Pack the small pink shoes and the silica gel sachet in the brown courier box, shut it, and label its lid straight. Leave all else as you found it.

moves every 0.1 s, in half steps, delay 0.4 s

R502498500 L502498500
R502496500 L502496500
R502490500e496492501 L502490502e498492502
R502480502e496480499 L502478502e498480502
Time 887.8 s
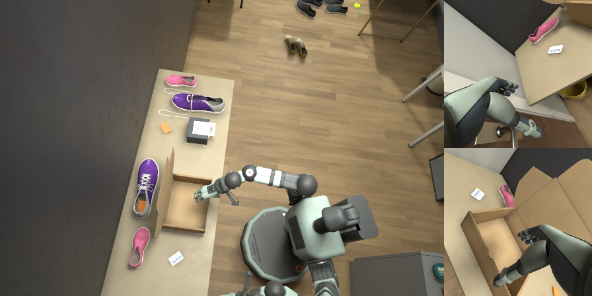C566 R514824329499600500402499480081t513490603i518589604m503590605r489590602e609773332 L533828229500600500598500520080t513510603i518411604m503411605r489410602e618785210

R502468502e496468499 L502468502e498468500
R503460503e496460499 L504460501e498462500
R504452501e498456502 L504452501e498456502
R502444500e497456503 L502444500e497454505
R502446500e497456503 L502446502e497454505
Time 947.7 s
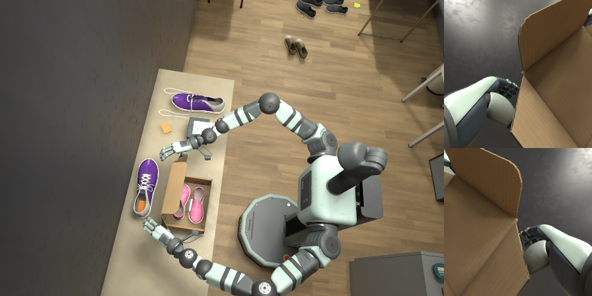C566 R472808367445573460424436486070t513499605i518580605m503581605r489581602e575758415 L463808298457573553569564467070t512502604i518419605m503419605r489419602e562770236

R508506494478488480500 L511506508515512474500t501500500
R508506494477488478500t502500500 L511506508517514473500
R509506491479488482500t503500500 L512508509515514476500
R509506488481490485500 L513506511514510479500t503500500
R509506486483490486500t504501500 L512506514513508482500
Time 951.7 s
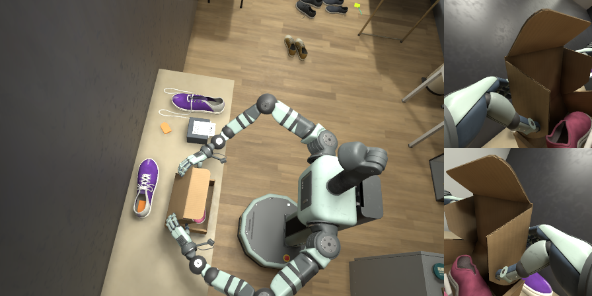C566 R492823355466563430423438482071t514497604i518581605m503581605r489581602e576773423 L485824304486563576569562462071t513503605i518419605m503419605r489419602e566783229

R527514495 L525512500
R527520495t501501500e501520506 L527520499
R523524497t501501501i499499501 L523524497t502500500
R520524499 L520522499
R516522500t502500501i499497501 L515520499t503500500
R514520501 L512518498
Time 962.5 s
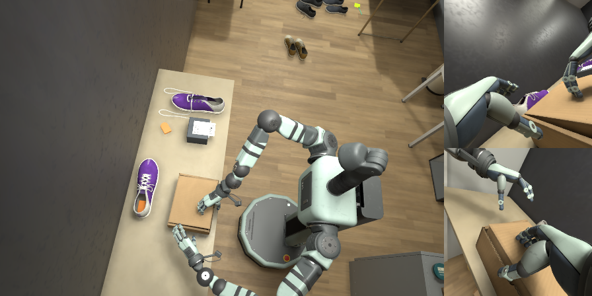C566 R517836318502595468404493472064t512501605i518577605m504579605r490579602e571750389 L492827293483565574565564459080t513511603i517415605m503411605r489410602e573783222

hold
hold
Rr498497501
hold
hold
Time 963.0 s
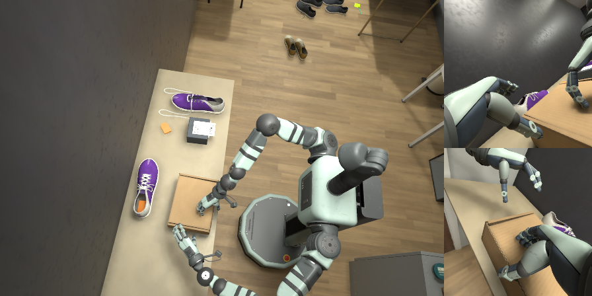C566 R518839318513595472404505472064t512501605i518577605m503577605r490579602e569752386 L493827293483565574565564459080t513511603i517415605m503411605r489410602e573783222

L498498501
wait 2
Rr498498502
Rr497498502
hold
L501500502
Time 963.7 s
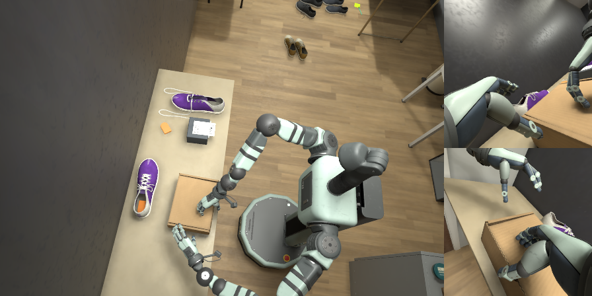C566 R518839318513595472404505472064t512501605i518577605m503577605r490578602e569752386 L492827293483565574565564459080t513511603i517414605m503411605r489410602e572783222

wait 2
R505498504t500499500i500501500m500501500r498499501
R506480506t500497500i500503500m500504500r498502501
R507456517498500501500t500497500r498502500
R510442536497500506500r501503499
R516460568495502516500
R522490597493504524500r502501499e524496596
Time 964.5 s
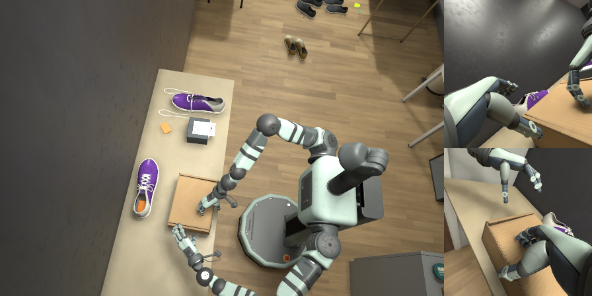C566 R518838318514595473404506472065t512501605i518578605m503578605r488578603e570751386 L492828293483565574565564459080t513511603i517414605m503411605r489410602e572783222

R524510612492504527500e527512610
R522514613492504527500e532524610
R523512610493506529500e541530610
R524512608493506529500e549544612
R524514608493504529500e559558614
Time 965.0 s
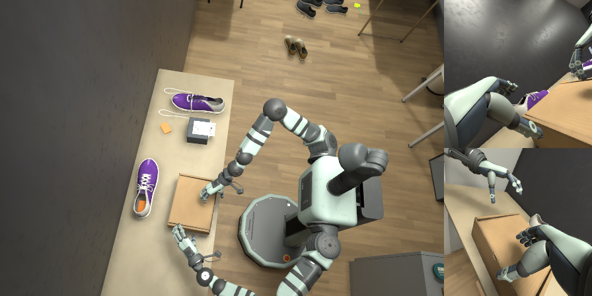C566 R521831333501595469404492474070t512498605i518580605m503581605r489581602e576745400 L492827293483565574565564459080t513511603i517413605m503411605r489410602e572783222

R525514609495504528500e570570610
R524514612495504528500
R521514611493504529500
R521514611493504529500
R522512609493504529500
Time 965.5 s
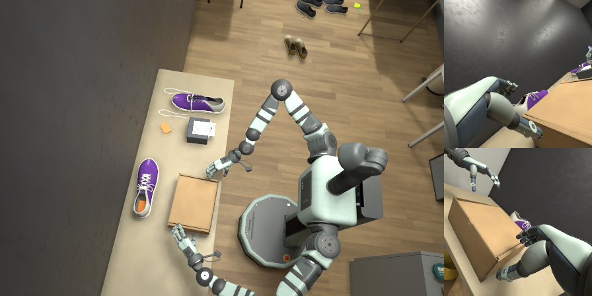C566 R525834361476590463408467479070t512498605i518580605m503581605r490581602e588754429 L492827293483565574565564459080t513511603i517413605m503411605r489410602e572783222

R522512609493504529500
R522514609493504529500
R520514609493504529500
R520516609493506529500
R522516609495506528500
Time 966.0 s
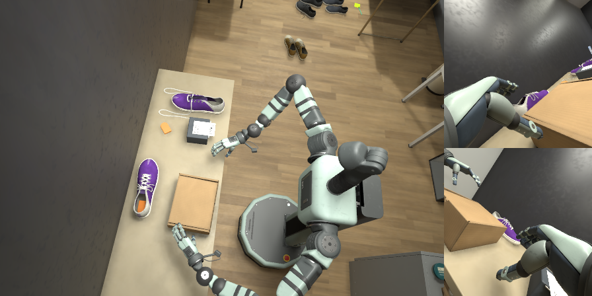C566 R530837390453578459419444485070t512498605i518580605m503581605r490581602e611772450 L492827293483565574565564459080t513511603i517413605m503411605r489410602e572783222

R522514604495504528500
R517510586494504523500
R512506560495502516500
R507500530
R505498509500500504500
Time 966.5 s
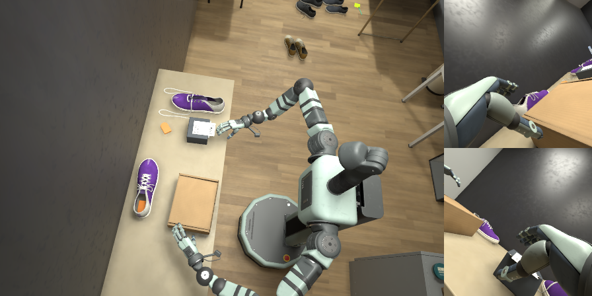C566 R534841419434562457435425492070t512498605i518580605m503581605r490581602e624783455 L492827293483565574565564459080t513511603i517413605m503411605r489410602e572783222

hold
hold
hold
hold
R501498497
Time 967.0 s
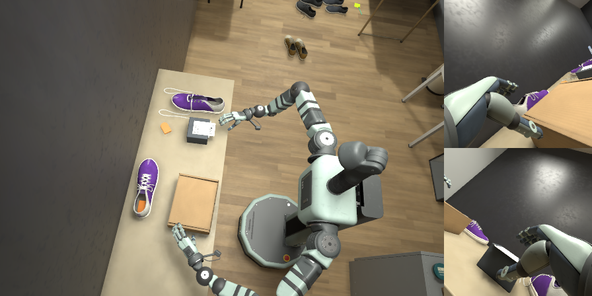C566 R536842430427553456443418495070t512498605i518580605m503581605r490581602e622789454 L492827293483565574565564459080t513511603i517413605m503411605r489410602e572783222

R500498496
hold
hold
hold
hold
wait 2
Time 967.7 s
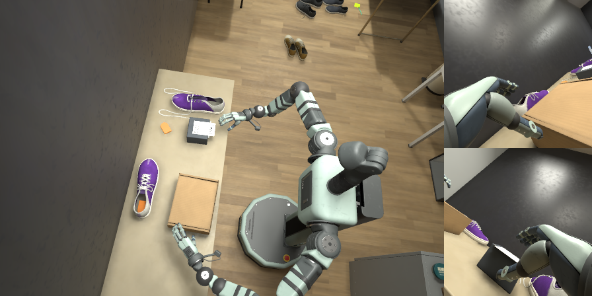C566 R536842429427553456443418495070t512498605i518580605m503581605r490581602e621789454 L492827293483565574565564459080t513511603i517413605m503411605r489410602e572783222

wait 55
R495502498t500502500i500497500m500497500r500497500
R487504498t500505500i500494500m500494500r500494500
R478508496t500508500i500491500m500491500r500491500
R470510495t500510500i500489500m500490500r500490500
R469512494t500511500i500489500m500489500r500489500
R470510495t500510500i500489500m500489500r500489500
R472504495t500510500i500495500m500495500r500495500
R472500495t500503500i500495500m500495500r500495500
R474498494t500503500m500496500r500496500
